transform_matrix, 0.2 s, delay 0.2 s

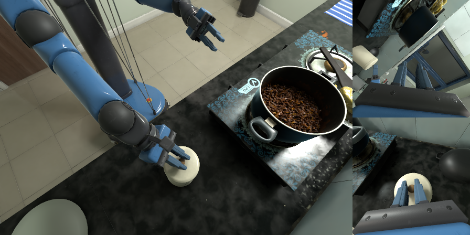R 786 -85 1019, 62 35 -70, 51 -86 2, 19. L 564 244 1108, 99 -12 -7, 13 59 80, 26. Camera 863 -165 1510, -36 28 -89, 62 78 -1
right matrix: 0.594 0.513 0.620 0.786 0.375 -0.858 0.350 -0.085 0.711 0.025 -0.702 1.019; gripper: 0.019
left matrix: 0.059 0.127 0.990 0.564 0.796 0.592 -0.124 0.244 -0.602 0.796 -0.066 1.108; gripper: 0.026

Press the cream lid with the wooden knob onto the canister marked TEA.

right matrix: 0.595 0.512 0.619 0.785 0.375 -0.858 0.350 -0.085 0.711 0.024 -0.703 1.006; gripper: 0.000
